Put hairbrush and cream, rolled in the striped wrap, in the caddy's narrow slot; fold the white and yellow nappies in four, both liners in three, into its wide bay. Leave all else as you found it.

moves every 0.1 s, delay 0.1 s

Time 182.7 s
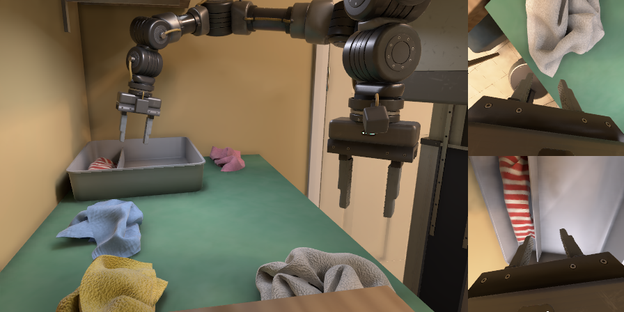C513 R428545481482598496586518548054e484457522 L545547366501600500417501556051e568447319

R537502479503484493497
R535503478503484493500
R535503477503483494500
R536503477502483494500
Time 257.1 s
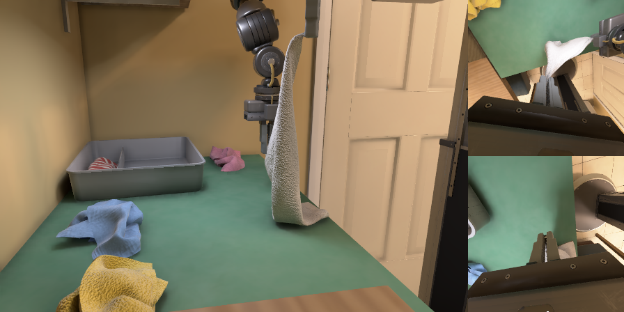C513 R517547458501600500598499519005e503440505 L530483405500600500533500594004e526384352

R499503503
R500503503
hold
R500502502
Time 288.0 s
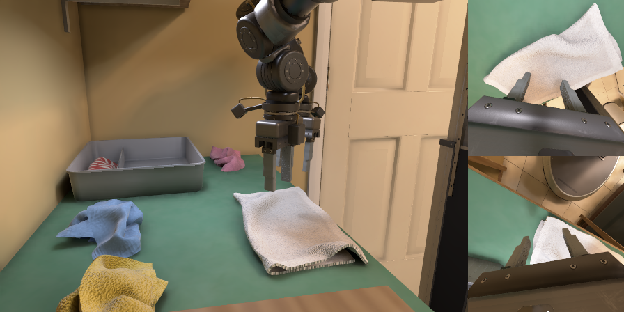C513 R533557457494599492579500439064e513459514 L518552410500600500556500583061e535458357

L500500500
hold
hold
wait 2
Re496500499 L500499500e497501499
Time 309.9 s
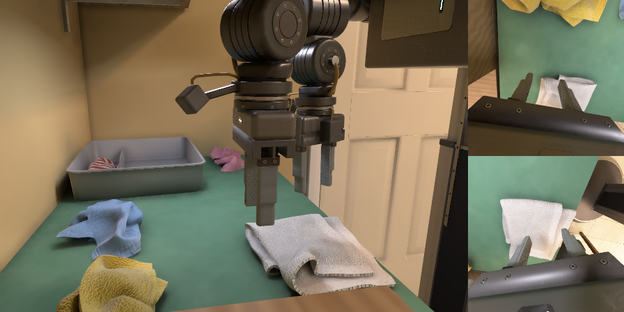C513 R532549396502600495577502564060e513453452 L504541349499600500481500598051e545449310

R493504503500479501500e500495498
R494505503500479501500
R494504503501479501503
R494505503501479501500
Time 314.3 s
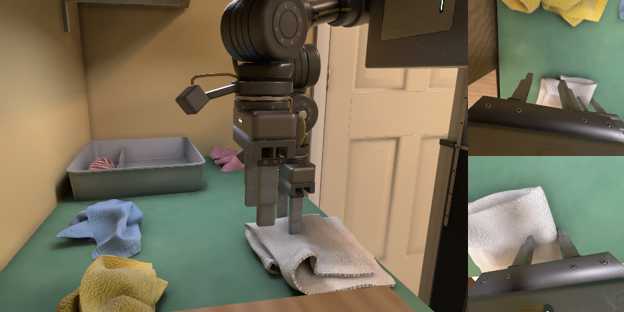C513 R522570401500600499473501596047e515471454 L504541349499600500481500598051e544448310

R499502504
R499502504501500500494
hold
R499502504501500500494
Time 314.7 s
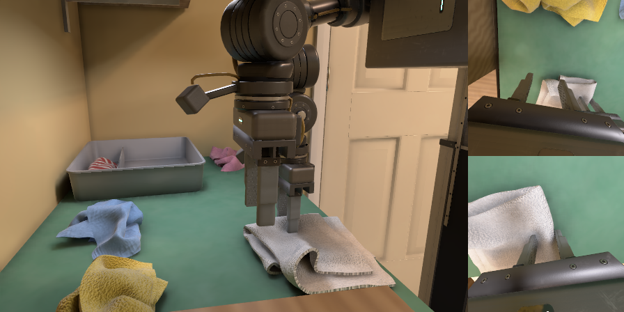C513 R522570401500600499473501596036e514471454 L504541349499600500481500598051e544448310

R499502505
R499503505501500501493
R499503505
R499502504501500500494
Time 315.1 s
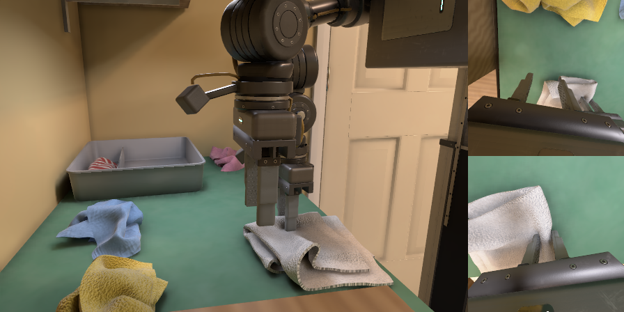C513 R522570402500600499473501596024e514471455 L504541349499600500481500598051e544448310

R499502505
R499502504501500500493
R499503504
R499503504500500500494
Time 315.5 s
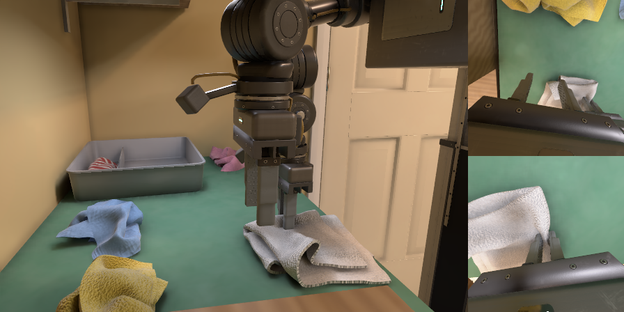C513 R522570403500600499473500596014e514471455 L504541349499600500481500598051e544448310

R499503505
R498503505501500500494
R498503505501500500494
R498503506502500500495
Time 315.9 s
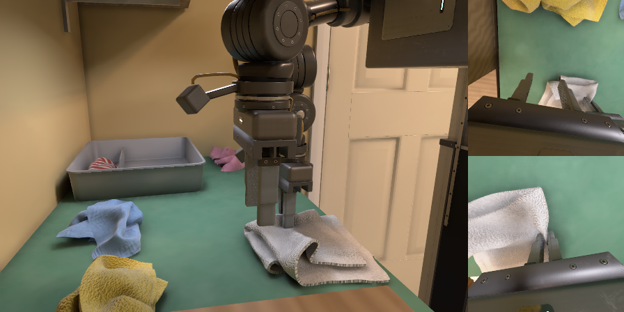C513 R522570403500600499473501596010e513471456 L504541349499600500481500598051e544448310

R498503506502501500495
R498503505502501500495
hold
hold
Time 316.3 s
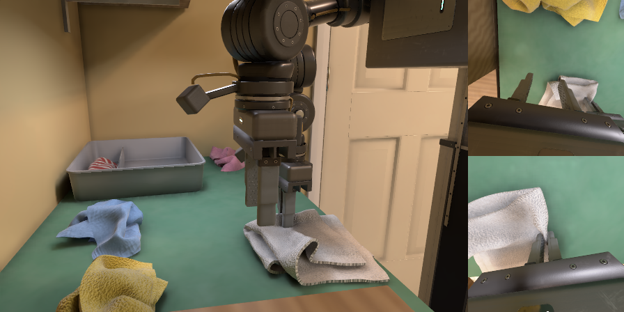C513 R522570403500600499473501596009e513471457 L504541349499600500481500598051e544448310

R498503505501500501500
R499500502500500500500
R499501504501500500500
R498502505
hold
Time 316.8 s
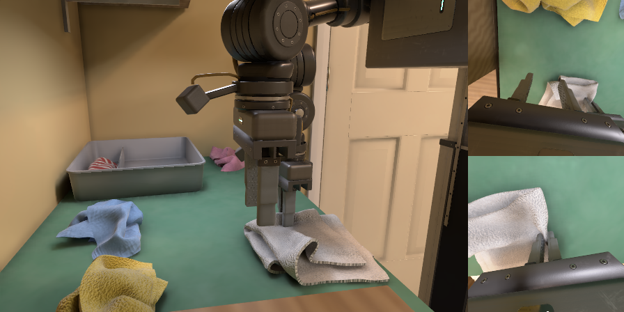C513 R522570403500600499473502596009e513471457 L504541349499600500481500598051e544448310

R498501504
hold
hold
R499502503
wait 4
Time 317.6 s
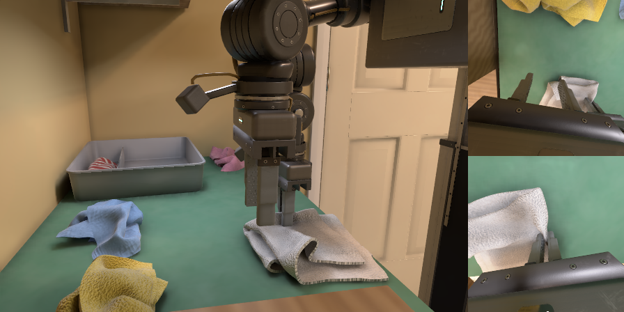C513 R521570404500600499473501596009e513471457 L504541349499600500481500598051e544448310

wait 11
R499497502
R499491501
R500483500501500501500
R501476498
R502472496501500500500
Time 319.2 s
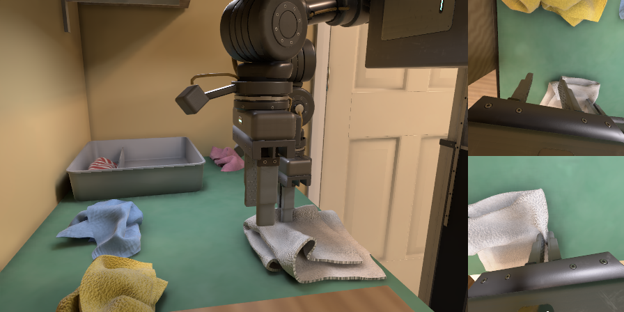C513 R521565404500600500473500596008e512467457 L504541349499600500481500598051e544448310

R501471496
R501469495
R501467496
R501465495e499471495
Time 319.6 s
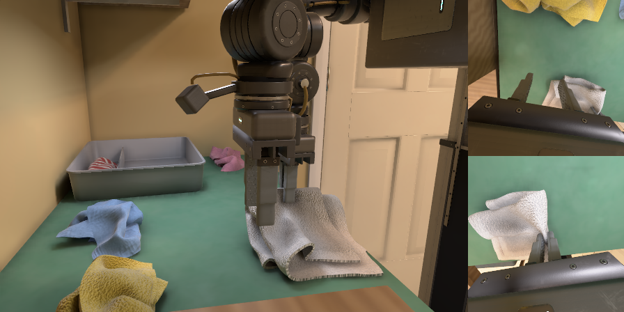C513 R522555402500600501473499596008e511461456 L504541349499600500481500598051e544448310

R502464496
R501464498
R500465502500499500500e500460501
R498466508500496500500e499456506
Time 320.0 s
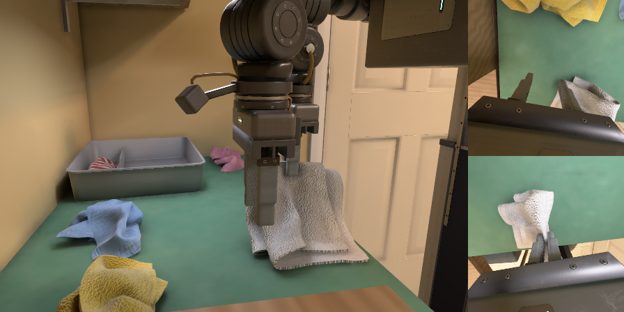C513 R522542401499600501473499596008e511451455 L504541349499600500481500598051e544448310

R497467514501492500500e497459512
R497470519500490499500
R495470522500489500500
R494471523500489500500
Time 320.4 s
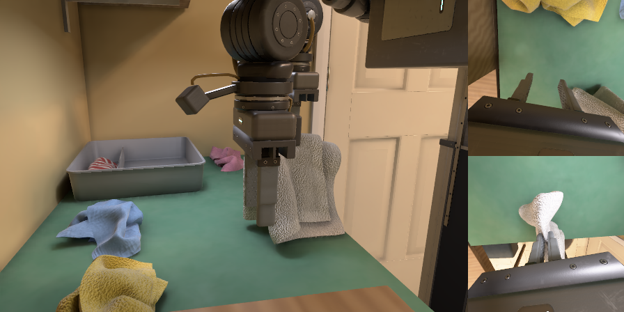C513 R521529405499600501465499594008e510436459 L504541349499600500481500598051e544448310

R495472522500489500500
R497477518501490499500
R498482514501493499500
R499490508501496500500
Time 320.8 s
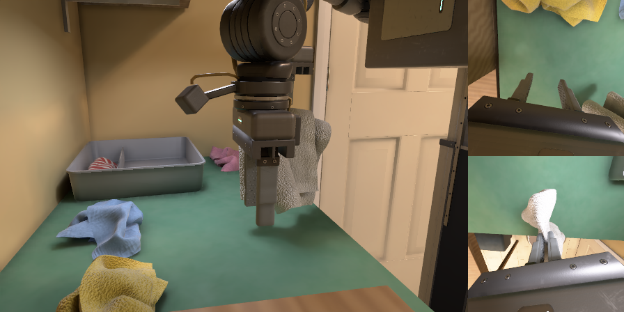C513 R519518414500600501451499587008e507426469 L504541349499600500481500598051e544448310

R499496503500498500500
hold
R500500500
hold
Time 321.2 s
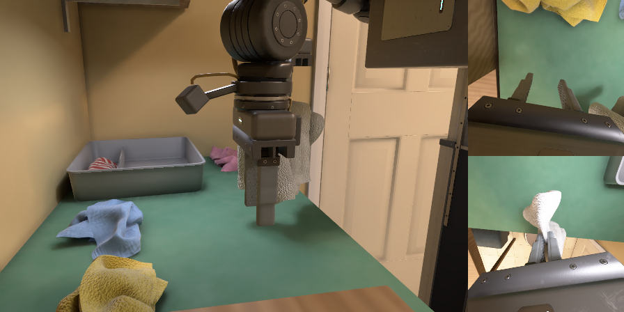C513 R519516415500600501450499586008e507425470 L504541349499600500481500598051e544448310

hold
hold
hold
hold
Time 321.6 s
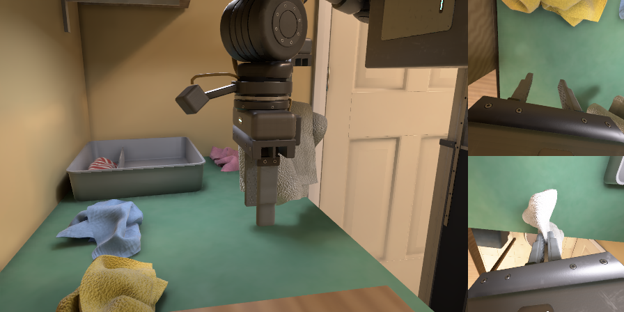C513 R519516415500600501450499586008e507425470 L504541349499600500481500598051e544448310

hold
hold
hold
hold
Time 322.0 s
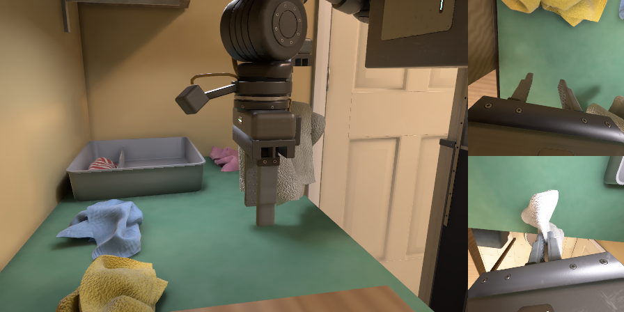C513 R519516415500600501450499586008e507425470 L504541349499600500481500598051e544448310

hold
hold
hold
hold
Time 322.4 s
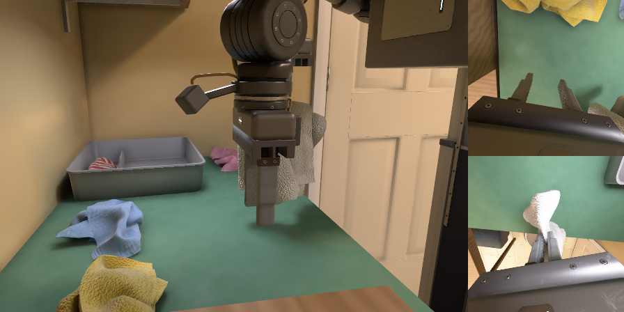C513 R519516415500600501450499586008e507425470 L504541349499600500481500598051e544448310

hold
hold
hold
hold
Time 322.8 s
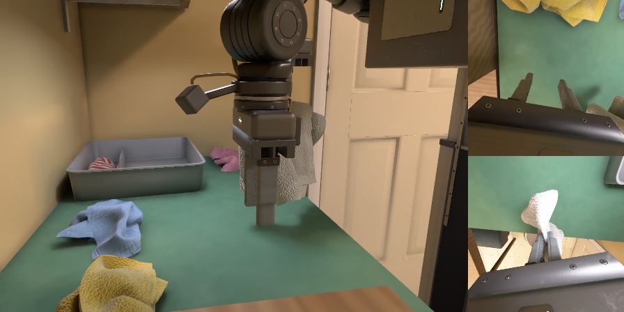C513 R519516415500600501450499586008e507425470 L504541349499600500481500598051e544448310

hold
hold
hold
hold
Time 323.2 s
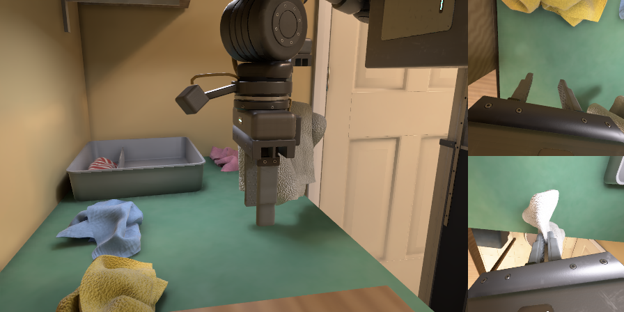C513 R519516415500600501450499586008e507425470 L504541349499600500481500598051e544448310

hold
hold
hold
hold
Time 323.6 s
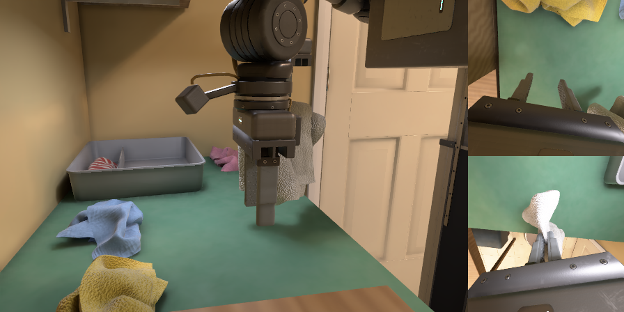C513 R519516415500600501450499586008e507425470 L504541349499600500481500598051e544448310

hold
hold
hold
hold
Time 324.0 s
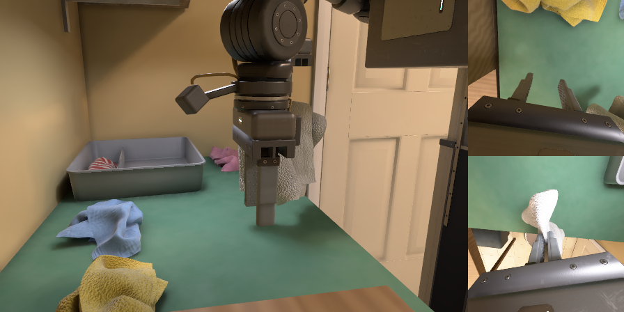C513 R519516415500600501450499586008e507425470 L504541349499600500481500598051e544448310

hold
hold
hold
hold
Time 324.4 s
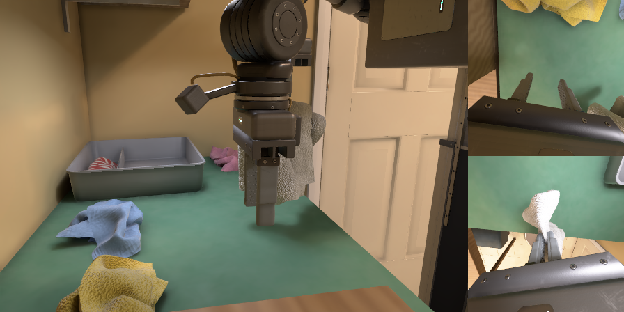C513 R519516415500600501450499586008e507425470 L504541349499600500481500598051e544448310

hold
hold
hold
hold
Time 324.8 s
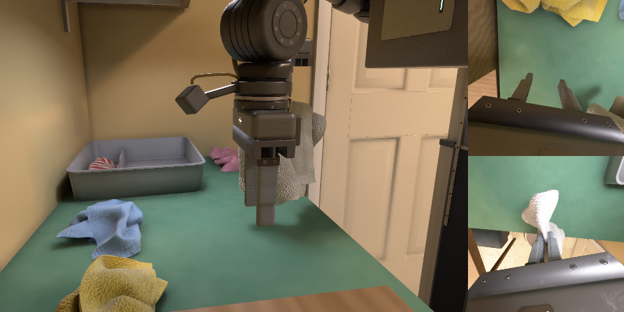C513 R519516415500600501450499586008e507425470 L504541349499600500481500598051e544448310

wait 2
R492503504502500502500e503493497
R482507509504502504500e506489494
R469511514507504507500e506492491
R460514517509505509500e504500490
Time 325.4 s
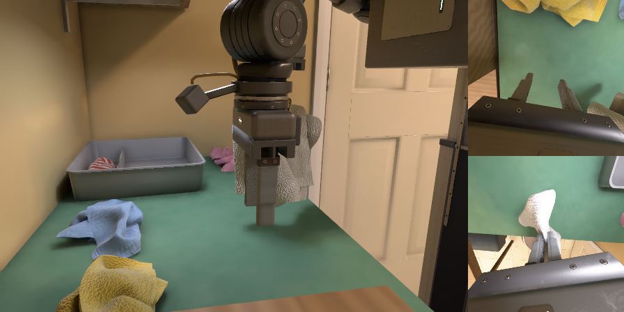C513 R514518418497600504451494587008e508423469 L504541349499600500481500598051e544448310

R455515520511505510500e504506486
R453516521511506510500e504510484
R454516521511506510500
R455516520510506510500
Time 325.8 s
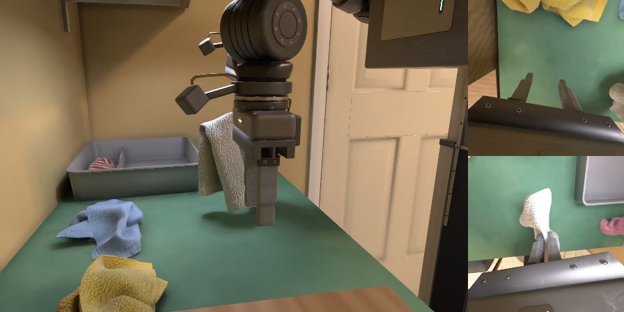C513 R497524425486597518460477589008e509425465 L504541349499600500481500598051e544448310

R455516520508505509500
R455516519507505509500
R454515518507505509500
R454516518507505509500
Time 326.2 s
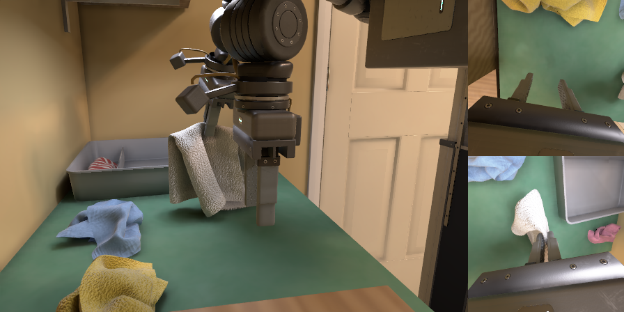C513 R480530432477593530469464588008e510431461 L504541349499600500481500598051e544448310

R455515518507504508500
R456515518506504508500
R457514520506504508500e503536490
R460513523506504508500e503538494
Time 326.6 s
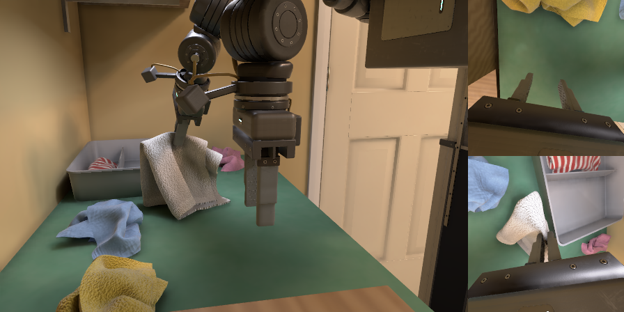C513 R460537440469586540479453586008e511445455 L504541349499600500481500598051e544448310

R468509532e493526511
R474505539e486509525
R479500545
R482501547
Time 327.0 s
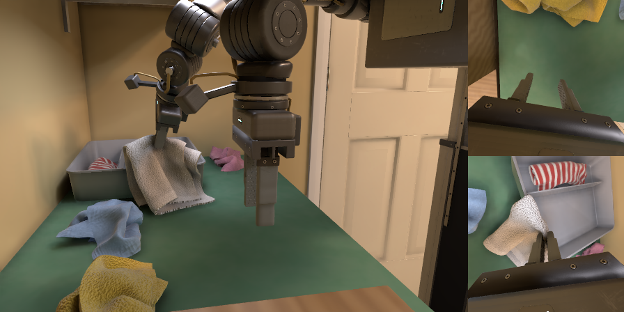C513 R450539452466584544483449584008e509451459 L504541349499600500481500598051e544448310

R482499547500501501500
R482500547e486498539
R483502547e487504543 Le499501500
R485503547499500500500e488505546
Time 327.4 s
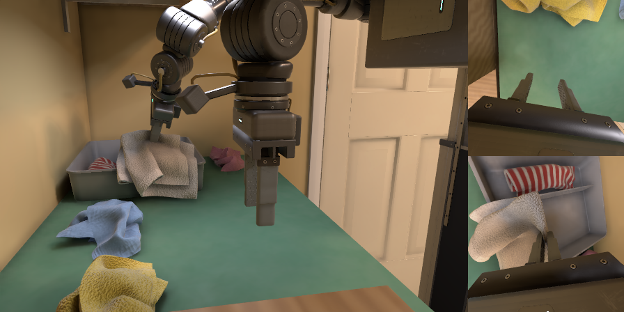C513 R442540472466584543484449585008e501449478 L504541349499600500481500598051e544448310

R486504548498500500500e490504547
R487506548497500500500e492503545
R488507548497500499500e496507547
R488506545497500499500e498508544
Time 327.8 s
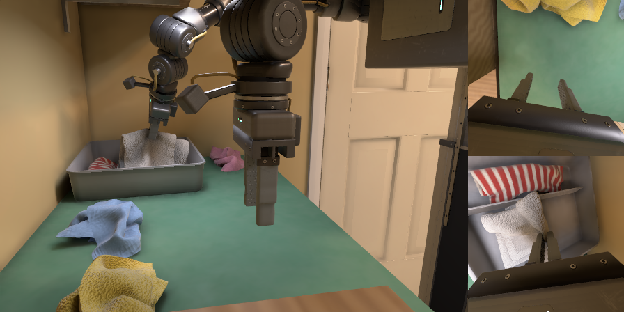C513 R437542488467585541483452586008e499450491 L504541349499600500481500598051e544448310

R490506538497500500500
R493504528
R497502515
R499500506499500500500
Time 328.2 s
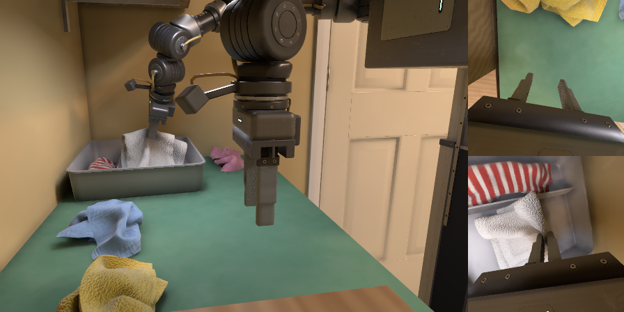C513 R434544502467586538483455587008e498453507 L504541349499600500481500598051e544448310

hold
hold
hold
hold
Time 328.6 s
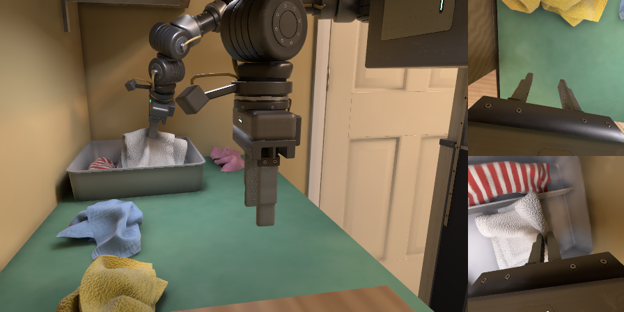C513 R434544502467587538483455588008e498453507 L504541349499600500481500598051e544448310

hold
hold
R499502505499500500500
R498506511
R496511520498500499500e502512516
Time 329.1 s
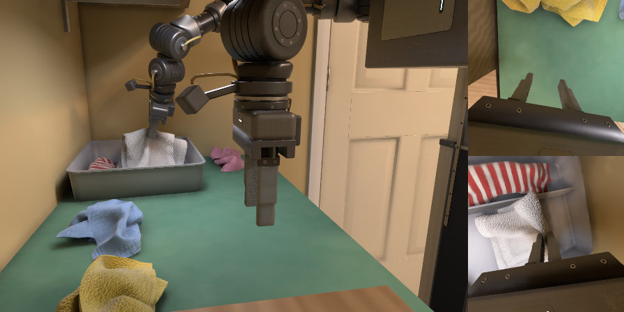C513 R433545504467587537482456588008e498453508 L504541349499600500481500598051e544448310

R494514525497500499500e503517521
R493516529496500499500
R494516528496500500500
R494515525496500500500
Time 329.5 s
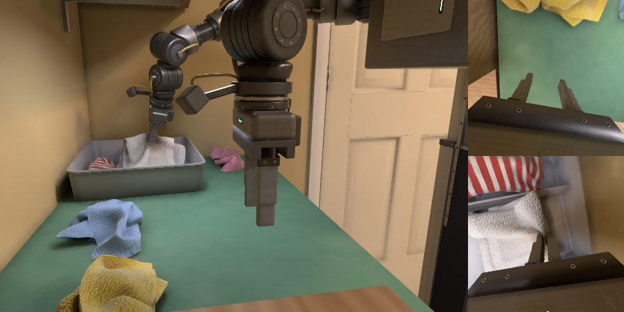C513 R431550513468588534482459589008e499458514 L504541349499600500481500598051e544448310

R495515523496500500500
R495516520
R495516519497499500500
R496517517497499500500
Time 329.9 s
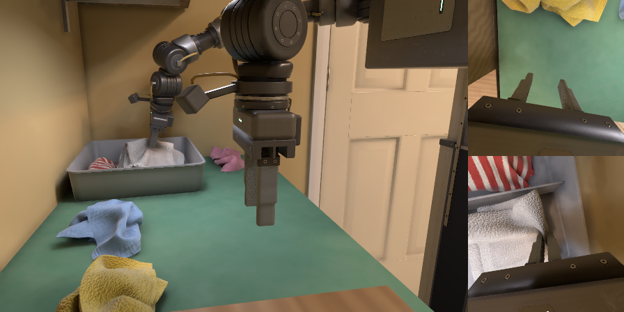C513 R429556522468590531481462591008e500462519 L504541349499600500481500598051e544448310

R496516516496500501500
R498516514497500501500
R497514512497500501500
R498513510497499501500
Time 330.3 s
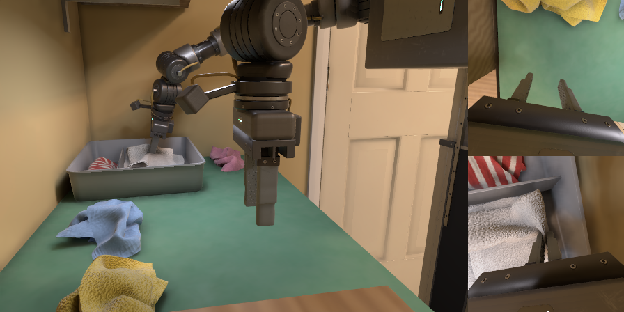C513 R427562528468591527481466592008e502468521 L504541349499600500481500598051e544448310

R498512509497499501500
R499510507497499500500
R499508505
hold
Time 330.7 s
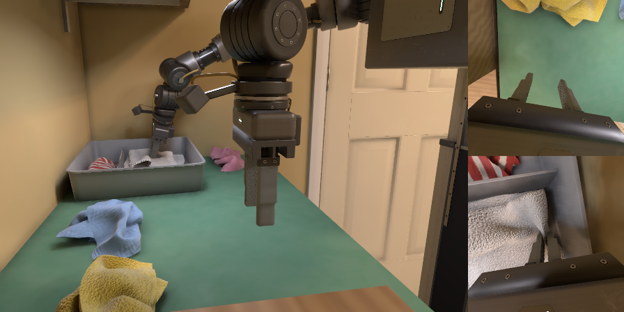C513 R427567531467591523480469593008e503472522 L504541349499600500481500598051e544448310

hold
hold
R500501500499500500506 L499500500
R500501500500500500510
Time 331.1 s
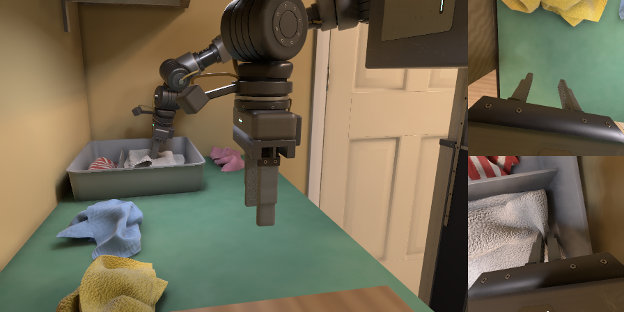C513 R427567531467591523480469593008e503473522 L504541349499600500481500598051e544448310

R500500500500500500505 L498500500
R501500499 L497500500
R501499499 L495500499
R501497499500500500510 L493500499
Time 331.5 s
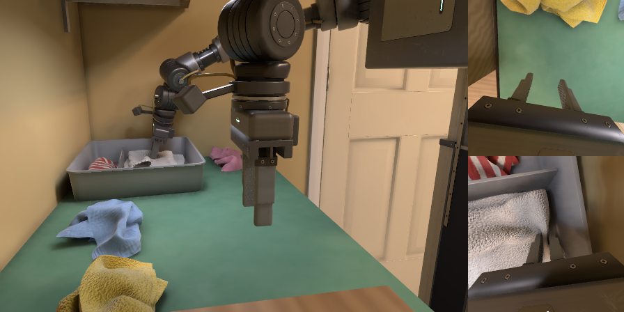C513 R427567531467591523480469593013e503472522 L503541349499600500481500598051e544448311

R501495498 L492500499500501502500
R502493497500500500513 L490500498500501503500
R503490497 L489500497499500503500
R504487496 L487500497499500504500
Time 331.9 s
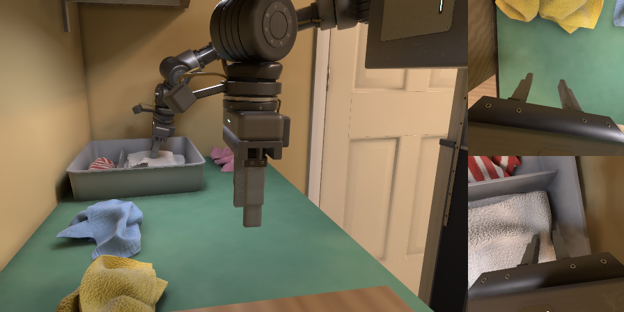C513 R427565530467591523480469593026e503470523 L500541348497600500482500598051e544448311

R506482494 L483500497499500505500
R508475491500500500503 L478500497499500506500
R510470490 L476501496499500507500
R510469488 L475501495498500508500
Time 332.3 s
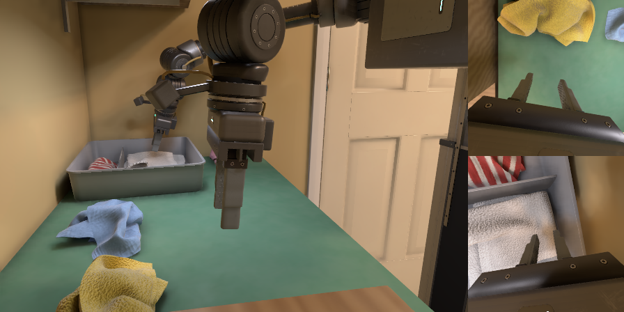C513 R430557528467591523480469593029e503464529 L492541347491600498482500598051e543449312

R513474484499500499500 L476501495498500508500
R516479477499500499505 L476501495499500508497
R520484471499500498500 L475501495499500507500
R522486466498500498500 L475500495499500507500
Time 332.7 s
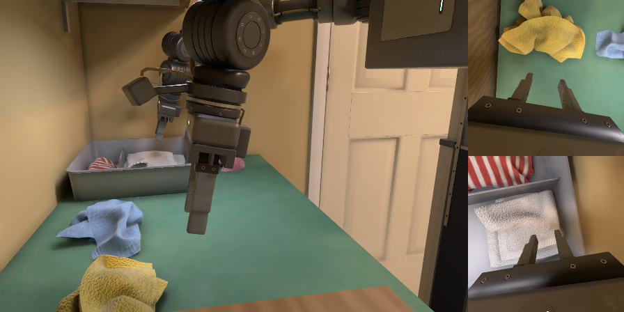C513 R435548521467592523480470593034e503455533 L483542345481598497482500598051e541450314

R522488464498500498500 L475499496498500508500
R523489464498500498504 L476499496498500508496
R523489465499500498500e495488488 L476500496499500508500
R522488466499500497500e497489487 L476500495499500508500
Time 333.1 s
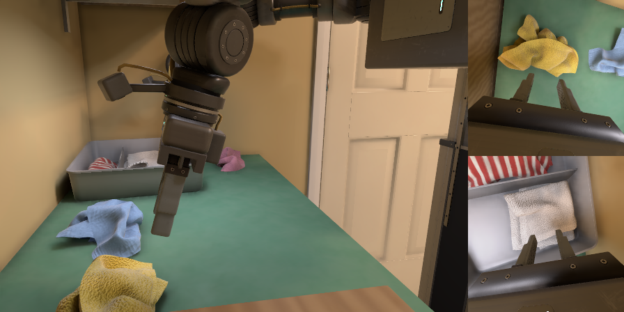C513 R445542505469593520479473594038e502450531 L472542343470595494482500598047e540452316

R519490471e496492487 L480500496499500506500
R514494478499500498500 L486500497499500505500
R507496488 L492499499
R503499496
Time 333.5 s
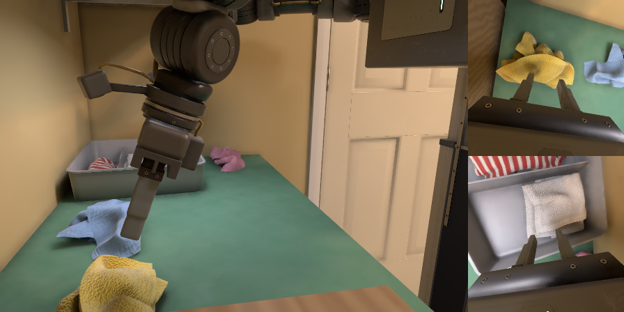C513 R451539496472594519478474594038e501448527 L466542342464593493482500598047e539453317

L499499500
hold
hold
R496502507
R491505515499501500503
